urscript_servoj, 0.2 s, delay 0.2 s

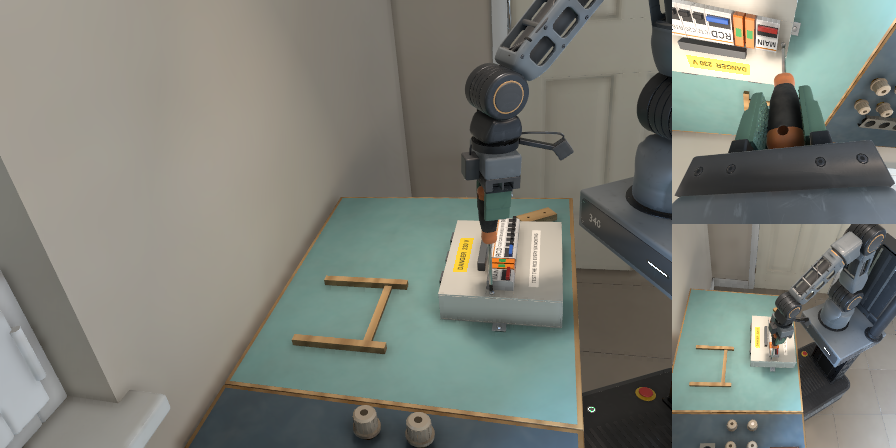R joints -3 5 127 0 44 -168, 409 18 231, 6 0 -100, 15 99 1, 31. Torso joints 547. Base. Camera 755 797 703, -10 -87 -49, -97 20 -16
servoj([-0.0544, 0.0956, 2.2170, -0.0047, 0.7735, -2.9317])
rq_move(170)
set_torso([0.547])
set_base([0.000, 0.000, 0.0000])

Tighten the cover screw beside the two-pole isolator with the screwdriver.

servoj([-0.0810, 0.1202, 2.2119, -0.0450, 0.7631, -2.3945])
rq_move(195)
set_base([0.000, 0.000, -0.0001])
